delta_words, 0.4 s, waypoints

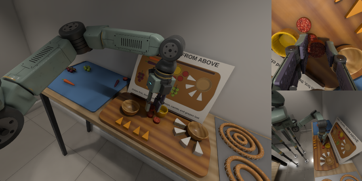R 126 339 372, -1 100 0, -94 -1 -35, 30. Base. Camera 435, 10 58 81, 99 -16 0

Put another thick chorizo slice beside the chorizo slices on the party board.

R right 69 down 14 near 23 ccw 9 close 5 B500500500
